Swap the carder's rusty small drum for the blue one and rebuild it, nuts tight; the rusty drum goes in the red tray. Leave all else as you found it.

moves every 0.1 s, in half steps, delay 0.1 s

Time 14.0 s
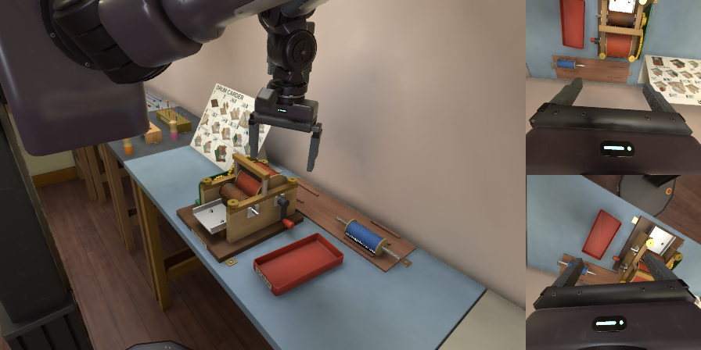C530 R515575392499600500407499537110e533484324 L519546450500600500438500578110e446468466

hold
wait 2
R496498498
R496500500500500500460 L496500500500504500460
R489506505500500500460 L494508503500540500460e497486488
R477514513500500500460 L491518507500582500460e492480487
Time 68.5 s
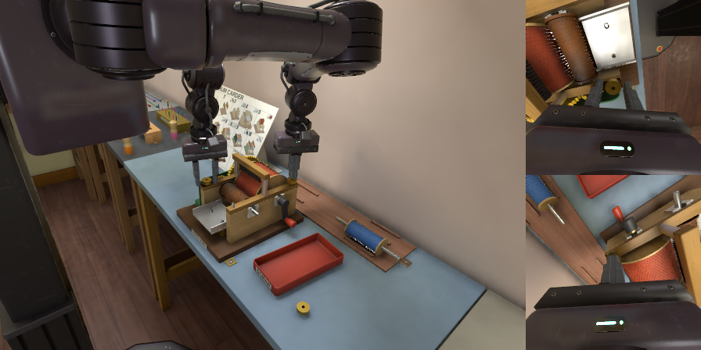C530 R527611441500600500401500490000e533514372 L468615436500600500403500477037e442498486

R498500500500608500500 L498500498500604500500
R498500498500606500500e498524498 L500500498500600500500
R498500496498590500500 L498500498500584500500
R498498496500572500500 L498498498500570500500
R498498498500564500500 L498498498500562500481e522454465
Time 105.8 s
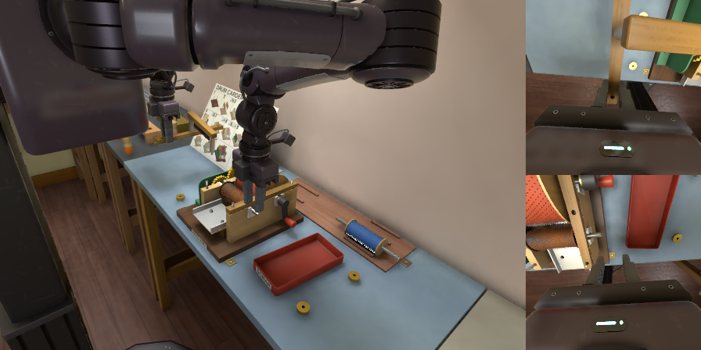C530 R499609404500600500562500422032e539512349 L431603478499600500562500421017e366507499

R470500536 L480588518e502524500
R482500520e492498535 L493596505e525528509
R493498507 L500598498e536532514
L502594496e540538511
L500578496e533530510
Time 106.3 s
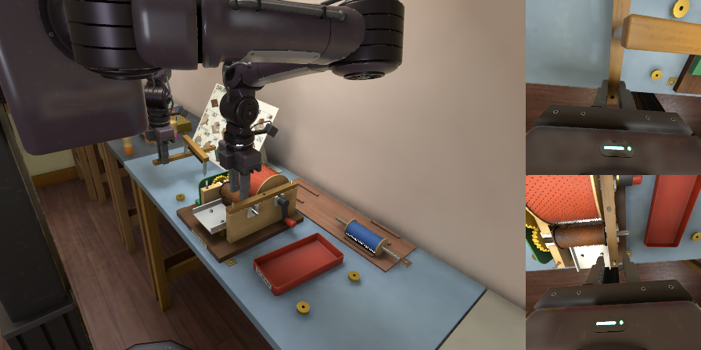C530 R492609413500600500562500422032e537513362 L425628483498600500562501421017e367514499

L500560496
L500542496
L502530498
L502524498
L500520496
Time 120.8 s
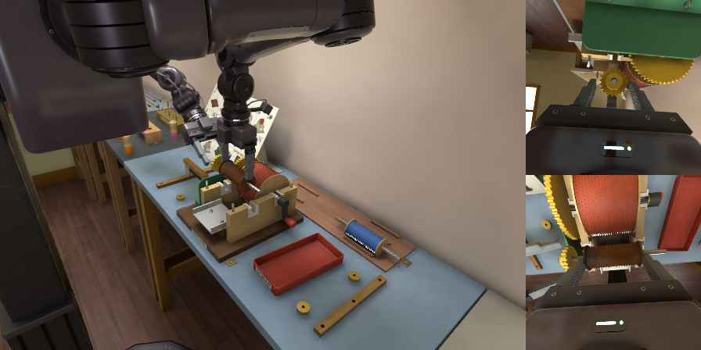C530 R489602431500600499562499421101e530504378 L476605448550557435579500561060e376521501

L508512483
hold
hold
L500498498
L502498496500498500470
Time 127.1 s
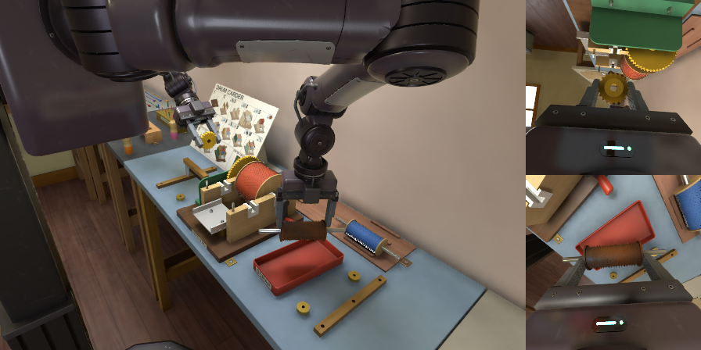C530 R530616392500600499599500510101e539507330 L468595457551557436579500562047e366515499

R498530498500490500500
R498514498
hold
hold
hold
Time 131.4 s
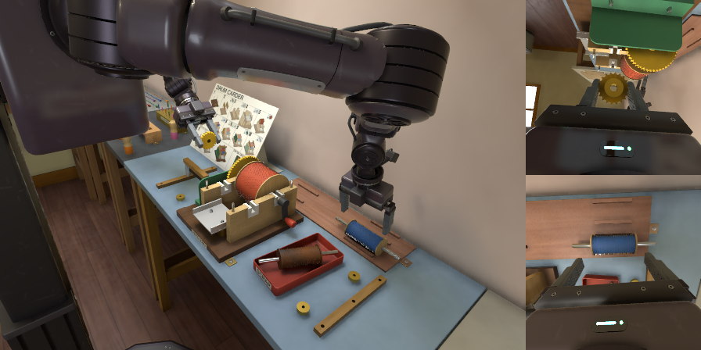C530 R572624410520597515563499422110e539520337 L468595457551557436579500562047e366515499

R498498498
hold
R498500498
R500508500
R502518502500498500500
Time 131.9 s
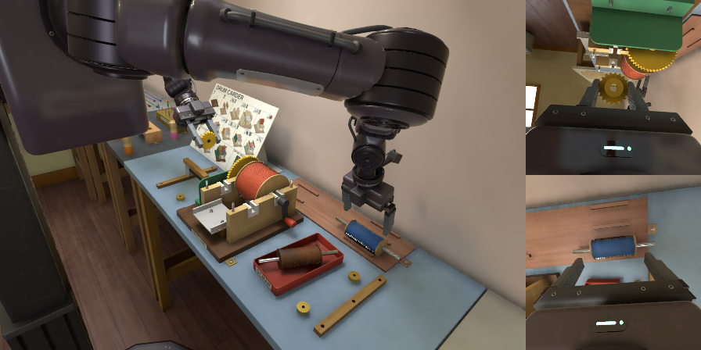C530 R573624411521597516560500420110e538520337 L468595457551557436579500562047e366515499

R504530503500496500500
R507538505
R506536503
R504526502
R502518502
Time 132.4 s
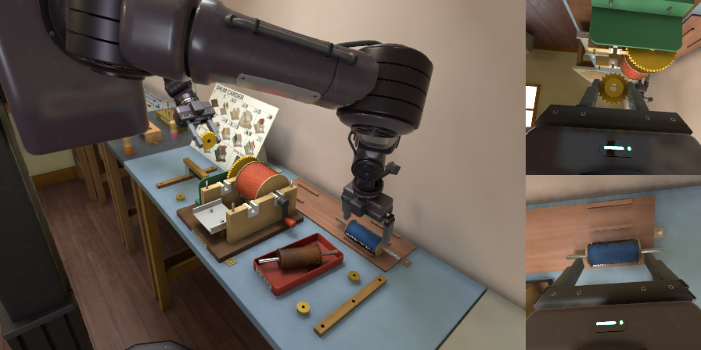C530 R575633412521597516562500421110e538525341 L468595457551557436579500562047e366515499

R502512502
R500506500
hold
hold
R500498498500500500474
hold
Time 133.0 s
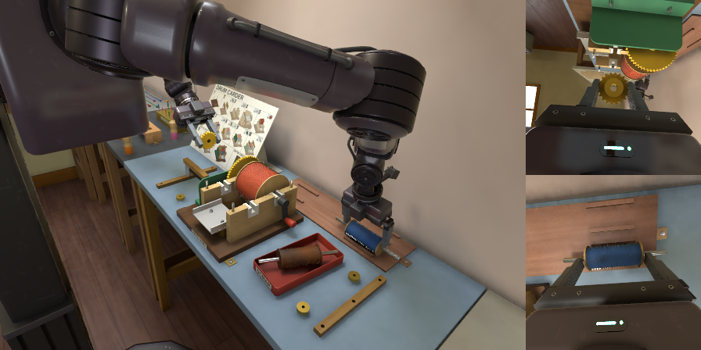C530 R575635413521597516562500421110e537526343 L468595457551557436579500562047e366515499

R498498498
hold
hold
hold
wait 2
R498490496
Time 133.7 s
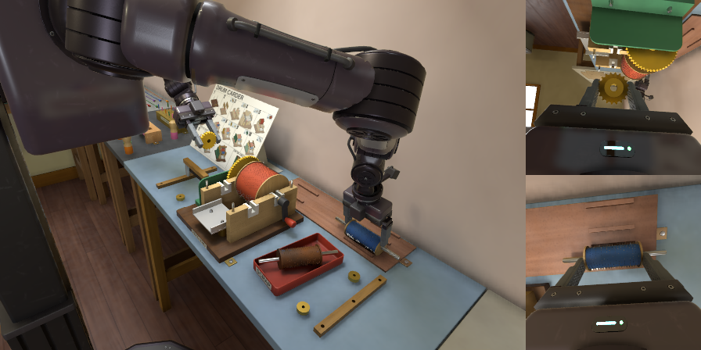C530 R575635413521597516562500421101e537526343 L468595457551557436579500562047e366515499

R498478496
R498456496
R493436495500500502500
R487416491498500504500
R478404488497500504500
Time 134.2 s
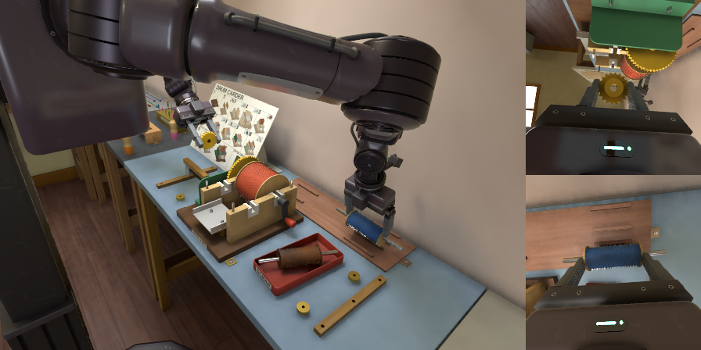C530 R574625412519597515562500421101e538522339 L468595457551557436579500562047e366515499

R462406484495500505500e503456477
R445416478493500507500e501460478
R426434473493500509500e499472478
R412454468493500511500e497482478
R403476463491500511500e498490480
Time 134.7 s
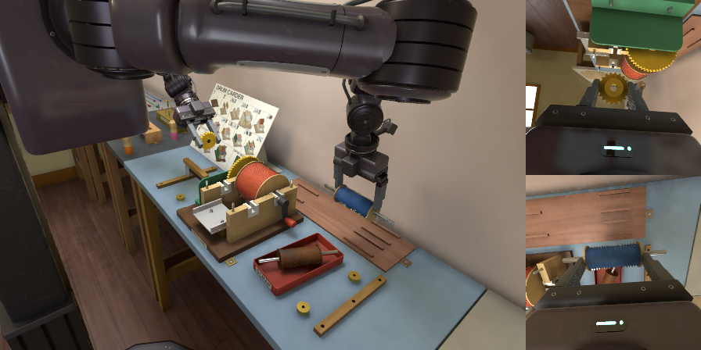C530 R560603406514599510562500421101e539511331 L468595457551557436579500562047e366515499

R399492464491500511500e498496486
R395498466491500511500
R396496474493500511500
R394500489493498509500e505490522 Le504500502
R394500505495498509500e508476549 Le504502502
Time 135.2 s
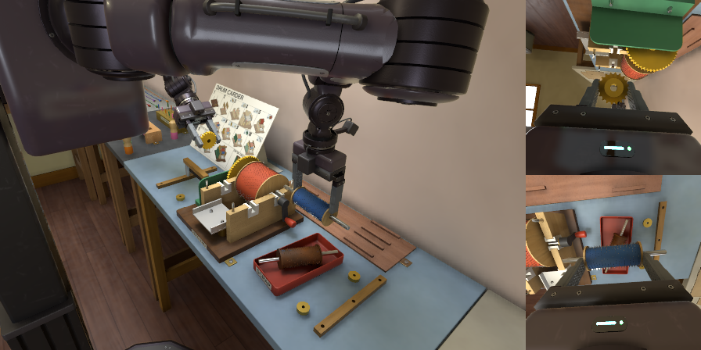C530 R532601398504600503562500421101e538511326 L468595457551557436579500562047e366515499

R400498526495500507500e509474573
R405498544e507478590
R414498557498500502500e500482601
R423498566e492494604
R430498573e483504607
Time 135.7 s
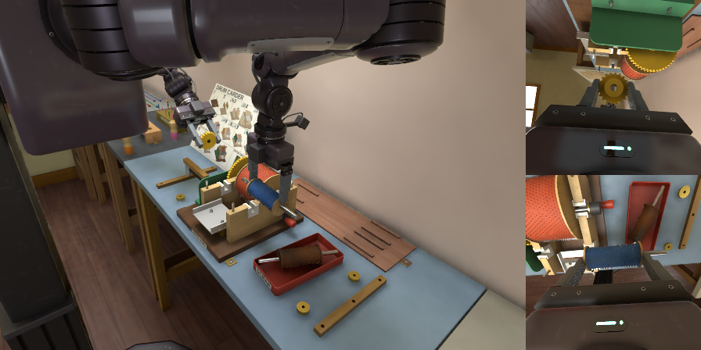C530 R507601409500600500562499422101e539505347 L468595457551557436579500562047e366515499

R432498575e476506602
R440496572e467488597 Le506500503
R447496565e466484585
R461496547e473494558
R475500525e484504532
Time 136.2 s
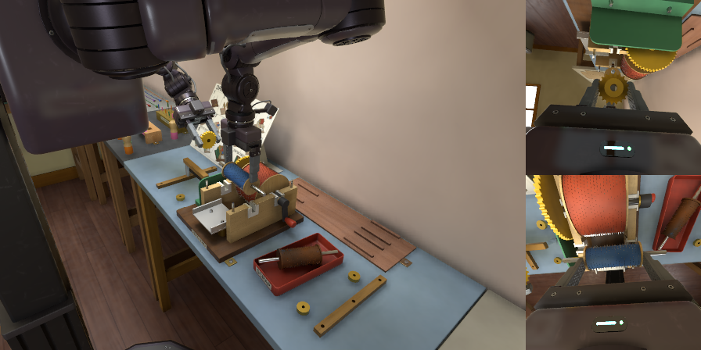C530 R490601429500600499562499422101e532503374 L468595457551557436579500562047e366514499

R491498509e493502513
hold
hold
hold
L500512496
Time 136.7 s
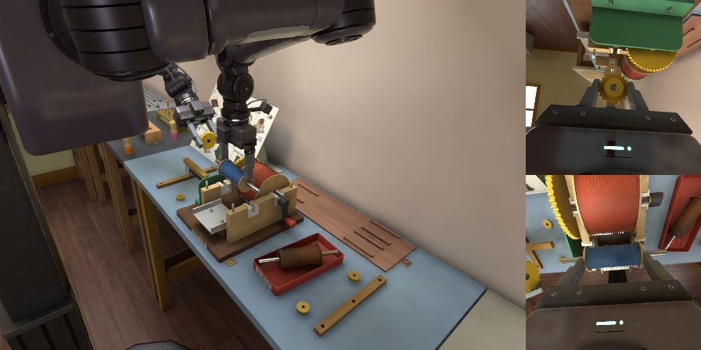C530 R489602431500600500562500421101e530503378 L468595457551557436579500562047e366515499

L501528494
L505546487
L508554481
L513540476
L517518474
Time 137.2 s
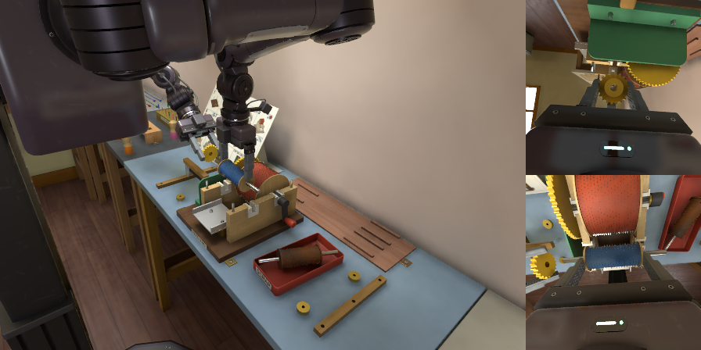C530 R488602432500600500562500422101e530503378 L470606454550557435579500562047e371518500

L515504476
L512498478
L510498483
L510498483
L510498485
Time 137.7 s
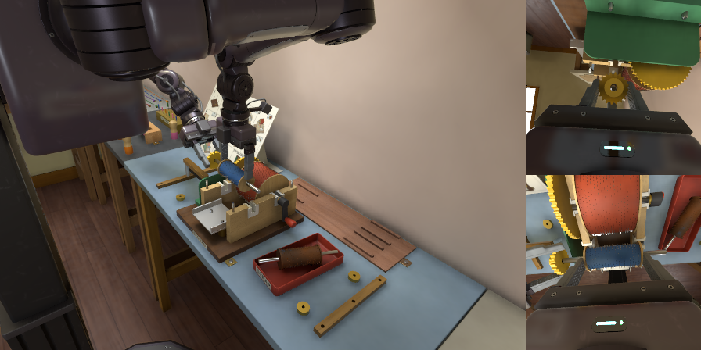C530 R488602432500600500562500422101e530503378 L474607449551557436579500562047e376521501

L508498485
L507496487
hold
L503496490
hold
R494496503
L506496485
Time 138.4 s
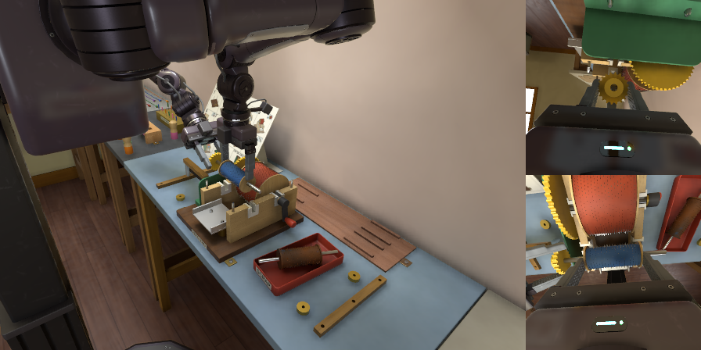C530 R489602431501600499562498422101e530503378 L475607448551558436578500562047e377522501

L510496483
L512496478
L513494476
L513494476
L513494476
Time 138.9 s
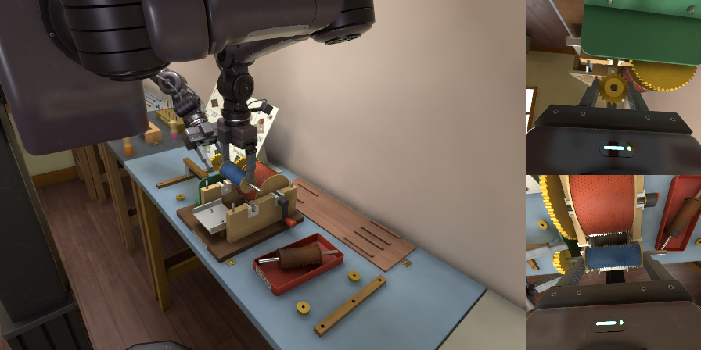C530 R490602430502600498562497422101e530503378 L476608447551558437578500562047e379522502

hold
hold
hold
L508494481
L511494476
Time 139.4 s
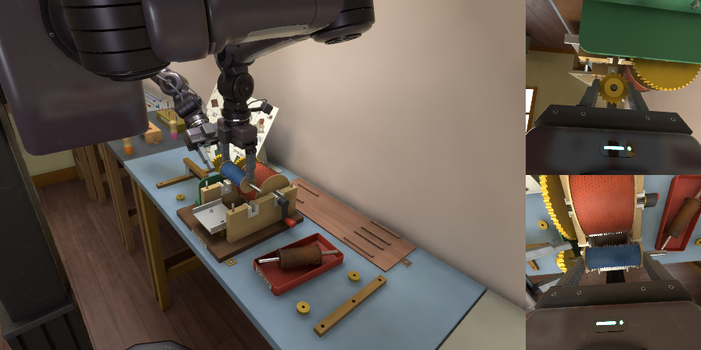C530 R490602430502600498562497421101e530503378 L477608446551558436578500562047e380523502

L512494478
hold
hold
hold
L501494490
L499494494
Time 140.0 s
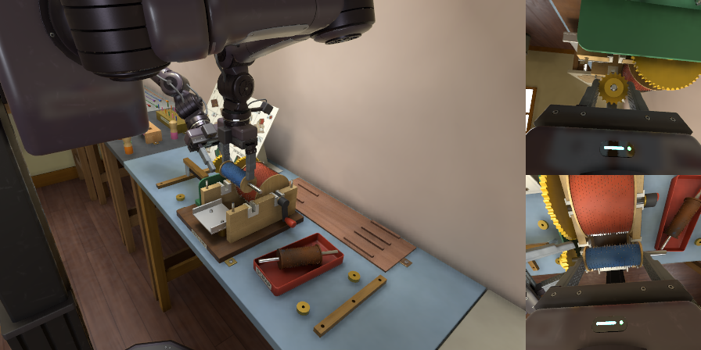C530 R490602430502600498562497421101e530503378 L478608444551558436578500562047e381523502

L498494496
L496496498
L494496501
L492498503
hold
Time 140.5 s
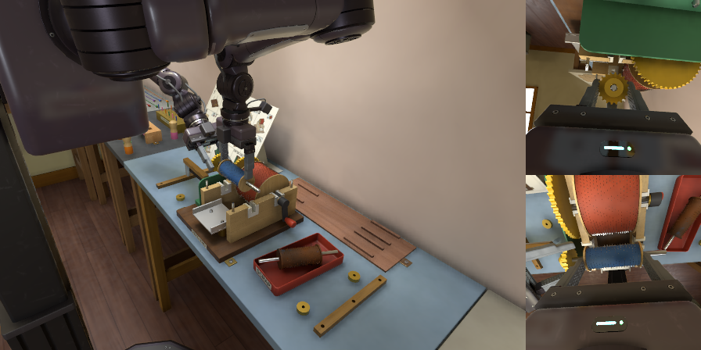C530 R488601432500600499562499422101e530503378 L477607446551557436578500562047e379523502

hold
hold
L498500498500500500513
hold
hold
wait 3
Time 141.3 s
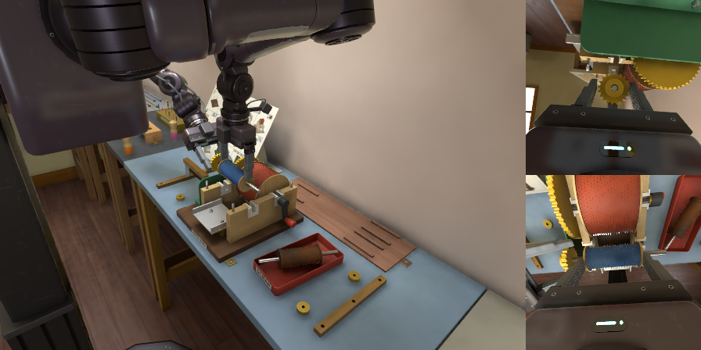C530 R488601432500600500562500422101e530503378 L476607446551557435579500562060e379523502

L496494502
L489488511e494486501
L479476523502500500474
L466466536504502500500
L451470544512510497500
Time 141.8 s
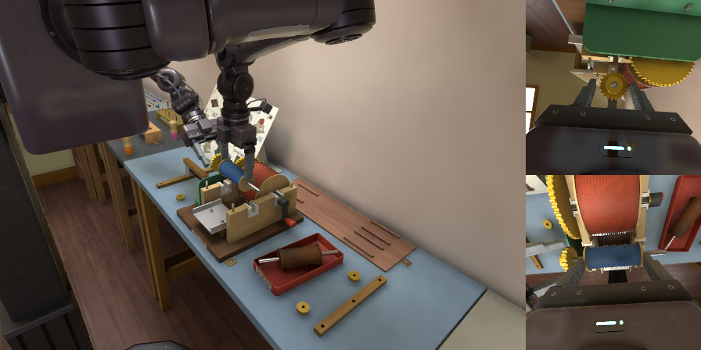C530 R489601432500600500562500422101e530503378 L474605449551557436579500562060e375520501

L439484548529520492500
R500504496 L433500544541528491500
R502514496 L430512541545532491500
R502530496 L428520541545536493500
R502546498 L428522541546540495500
